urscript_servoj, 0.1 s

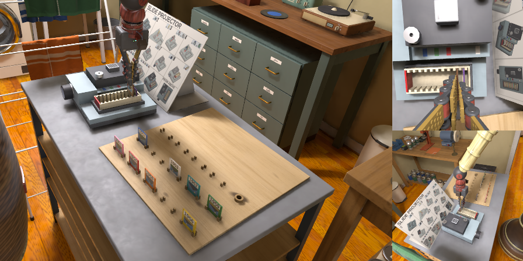R joints -34 43 27 76 10 32 -69, 575 392 134, 0 11 -99, 100 6 0, 2. Torso joints 396. Base. Camera 226 -590 671, 44 69 -58, 87 -48 10
servoj([-0.5852, 0.7517, 0.4627, 1.3182, 0.1759, 0.5518, -1.1965])
rq_move(252)
set_torso([0.396])
set_base([0.000, 0.000, 0.0000])

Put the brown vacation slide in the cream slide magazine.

servoj([-0.5939, 0.7625, 0.4592, 1.3121, 0.1372, 0.5525, -1.1557])
rq_move(255)
